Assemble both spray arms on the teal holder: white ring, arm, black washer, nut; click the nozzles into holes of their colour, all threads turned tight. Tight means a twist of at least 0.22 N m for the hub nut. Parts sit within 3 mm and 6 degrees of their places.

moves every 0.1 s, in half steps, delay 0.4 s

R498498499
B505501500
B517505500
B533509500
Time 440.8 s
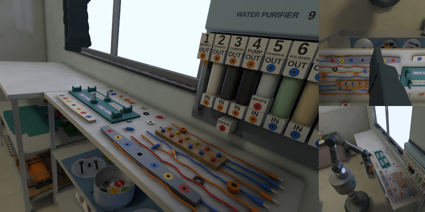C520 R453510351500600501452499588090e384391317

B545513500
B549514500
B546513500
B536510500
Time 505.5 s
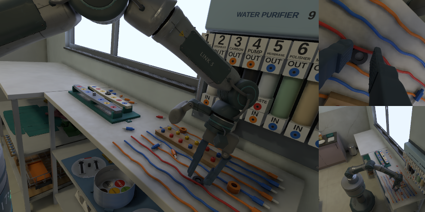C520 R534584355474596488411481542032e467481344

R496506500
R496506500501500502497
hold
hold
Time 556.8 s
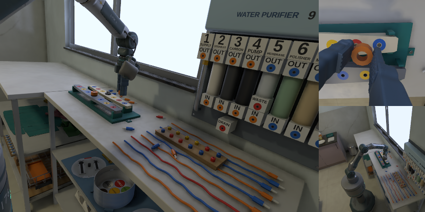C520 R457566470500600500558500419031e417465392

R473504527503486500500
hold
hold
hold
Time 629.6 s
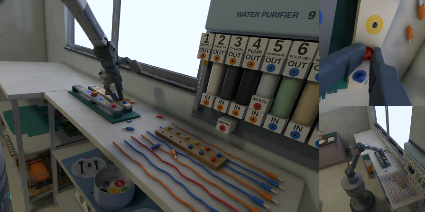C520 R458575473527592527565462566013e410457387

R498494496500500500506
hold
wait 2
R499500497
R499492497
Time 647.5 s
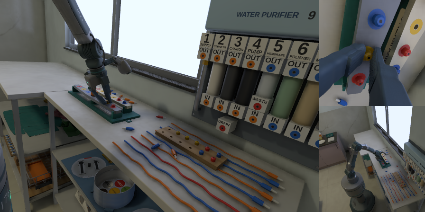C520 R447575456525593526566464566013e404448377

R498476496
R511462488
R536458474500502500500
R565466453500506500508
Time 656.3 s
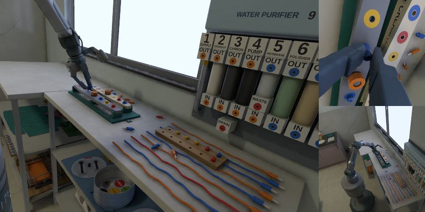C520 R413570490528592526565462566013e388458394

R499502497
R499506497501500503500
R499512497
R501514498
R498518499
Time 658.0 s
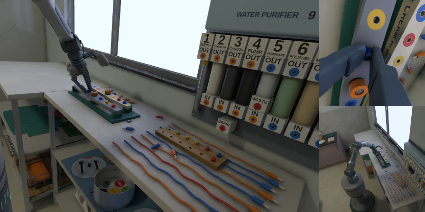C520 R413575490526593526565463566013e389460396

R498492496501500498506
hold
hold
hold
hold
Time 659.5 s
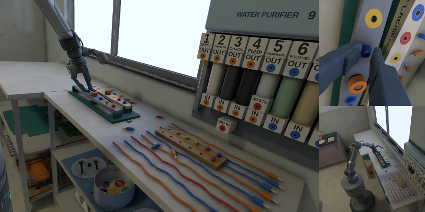C520 R413571489527593527565462566019e388458394

R614490427499520502500
R615494426497522501500
R613496424497524501500
R615498425497526501500
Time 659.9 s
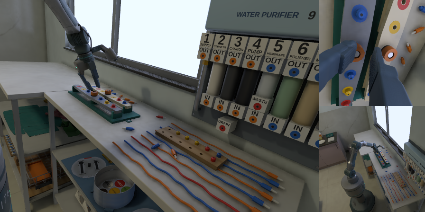C520 R431565478528593524572464559027e397451384

R614500425497526501500
R613502425497526501500
R612504425499526502500
R614504426500528502500
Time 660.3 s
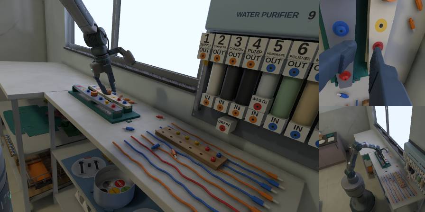C520 R455564463529594518581466548027e407450379

R614506426500528500500
R611508427498526500500
R611510426498524500500
R613512427500522502500
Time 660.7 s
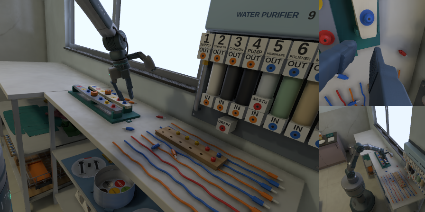C520 R479565448530595512589468532027e417451375

R612516425500520502500
R611520427500518500500
R603524432498516500500
R580530446498512500500
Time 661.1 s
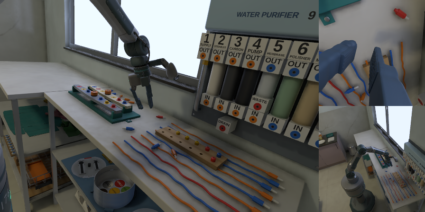C520 R500567435530595506594469517027e426454373

R555530465500508498500
R526518483
R507504493500502498500
hold
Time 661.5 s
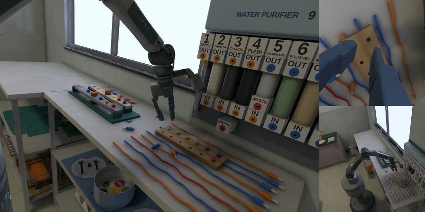C520 R523572421529596502596471505027e440462369

hold
R498498500
hold
R498498500
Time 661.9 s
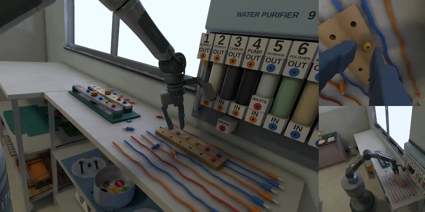C520 R531576416529596501596471501027e445466369

R496498501
hold
hold
hold
R506500501500500500492
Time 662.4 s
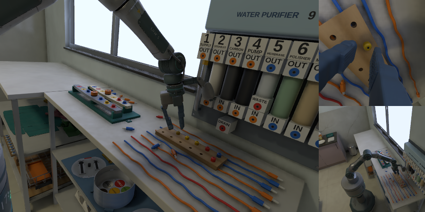C520 R531577416529596501596471501027e445466369

R513504504
R511510505
R502512502
R498512498
R498512498
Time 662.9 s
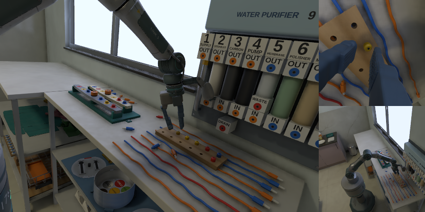C520 R531577416529596501596471501025e445466369

R500520498
R500524498
R498518498
R498504498502500500489
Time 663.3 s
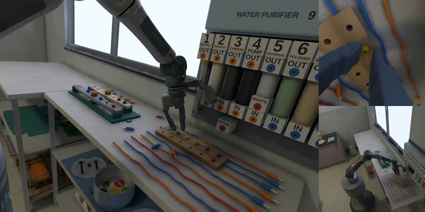C520 R532579417529596501596471501019e447468370

hold
hold
hold
R498494498
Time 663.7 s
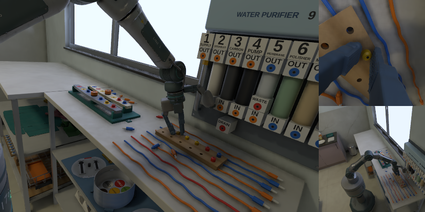C520 R533584417529596501596471501018e448470371

R498480498
R496460501
R479444509500498498500
R456436520500494498500
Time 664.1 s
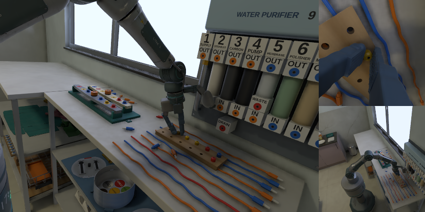C520 R533584417529596501596471501013e448470371

R427440540498486498500
R409448560498480498500
R399460574500476498500
R396468578500474498500
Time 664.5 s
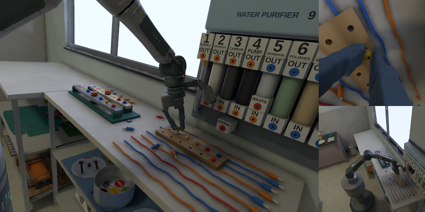C520 R530576418530595502595470502012e443464369

R396474578500470498500
R396480579502468498500
R395484582502466498500
R396488583502466498500
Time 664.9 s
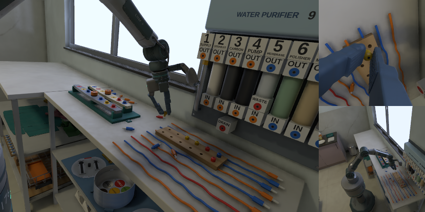C520 R511566431531595505594468516012e430456372

R396492583503466496500
R397496581503468497500
R397500581503470499500
R398506583503470499500
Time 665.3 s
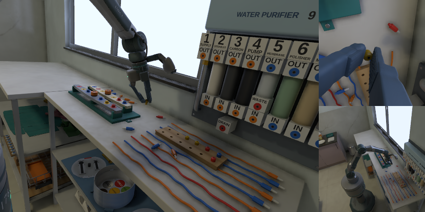C520 R492563446532594511588466534012e421453375

R401514583503472499500
R407522579503478499500
R430530559503484499500
R456534539503490499500
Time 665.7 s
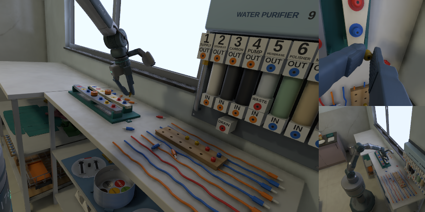C520 R470562463531593519577464553012e412452380

R480522516
R493506503502498501500
hold
R499496497
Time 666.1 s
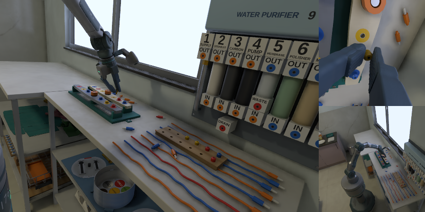C520 R452567480529593525567462564012e405456388

hold
hold
R499496497
R501496496
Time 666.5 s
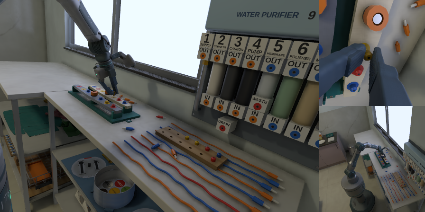C520 R449570482528592526565462566012e405458390

hold
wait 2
R499502497
R499506497501500503500
R501512496
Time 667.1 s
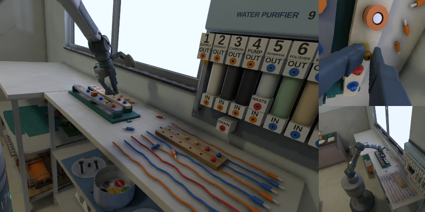C520 R449570482528592526565462566012e405458390

R501514496
R498518496
R499524497
R499528497
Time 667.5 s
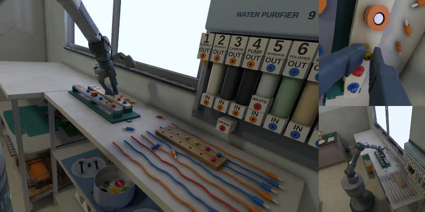C520 R450572482527593526566463566012e405458390

R499532497
R499528497499500502500
R498522496
R498510496
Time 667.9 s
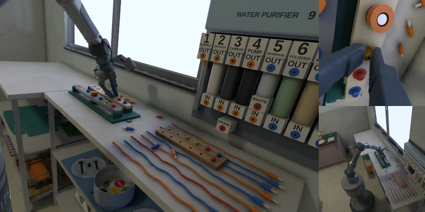C520 R450574482527593527565462565012e406459391

R498498496
R498494496
hold
hold
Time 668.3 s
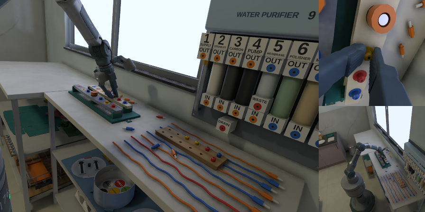C520 R450575482527592527565462565012e406460392

R498494496500500500510
R498494496500500500506
hold
hold
hold
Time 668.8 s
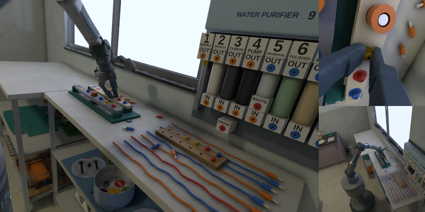C520 R450575482526593526566463566013e406460392

hold
R499492497
R499476497
R512462486
R530458467500504500500
R555466443500508500508
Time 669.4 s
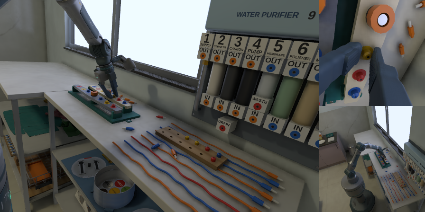C520 R450574482526593526566463566019e406459391

R578474422499512502500
R592484409499516502500
R595490406499518502500
R593492406499518502500
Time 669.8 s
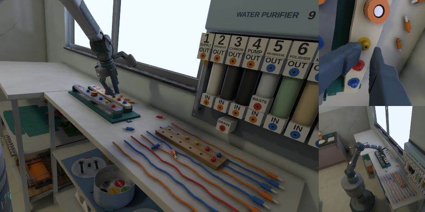C520 R454568478527593526567463564019e407455386

R594494405497520501500
R595496404497522501500
R594496404497524501500
R593498404497524501500
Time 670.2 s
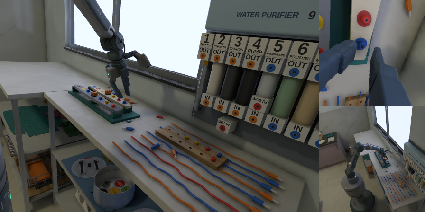C520 R470565462528593523573464558027e413452379

R594500406498524499500
R595502406498524499500
R594504405499524502500
R594506404500524502500
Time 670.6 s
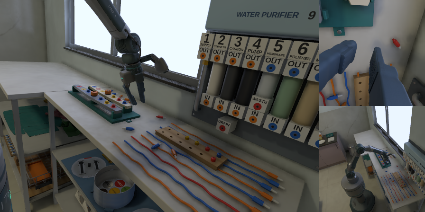C520 R490565443529594518582466547027e420451371

R593506406498524502500
R593506406498524500500
R592508405498522500500
R592510406498520500500
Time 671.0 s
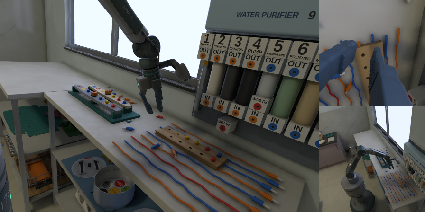C520 R510566424530595512589467532027e429452365

R592514408498520502500
R591516409500518500500
R591520408500516500500
R577524421500512500500
